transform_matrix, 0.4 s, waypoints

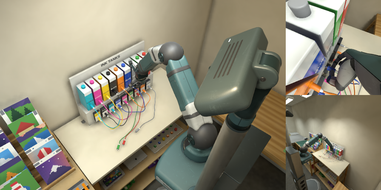R 637 -177 148, 44 48 -76, -10 -81 -57, 2, tips 18 33 107, 20 55 109, 6 45 62. Base. Camera -110 531 1197, 46 -50 -74, -73 -68 1
matrix: 0.891 -0.100 0.444 0.637 -0.329 -0.815 0.478 -0.177 0.314 -0.572 -0.758 0.148; gripper: 0.002; thumb: 0.018 0.033 0.107; index: 0.020 0.055 0.109; middle: 0.006 0.045 0.062
base: 0.000 0.000 0.000

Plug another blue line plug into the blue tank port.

matrix: 0.890 -0.099 0.445 0.650 -0.329 -0.814 0.478 -0.178 0.315 -0.572 -0.757 0.149; gripper: 0.000; thumb: 0.018 0.036 0.104; index: 0.021 0.046 0.104; middle: 0.006 0.045 0.063
